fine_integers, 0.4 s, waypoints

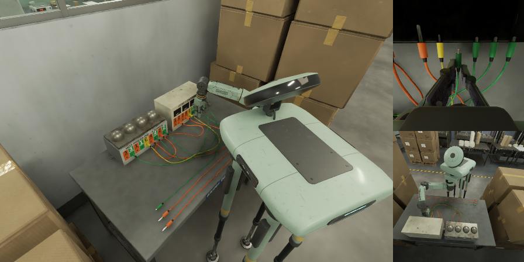R 753 38 66, 8 4 -100, 47 -88 0, 11. Base. Camera -331 499 952, 69 -28 -67, -36 -93 3
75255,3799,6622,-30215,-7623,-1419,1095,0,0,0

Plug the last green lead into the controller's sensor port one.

75596,3916,6322,-30121,-7866,-1488,0,-1,2,1
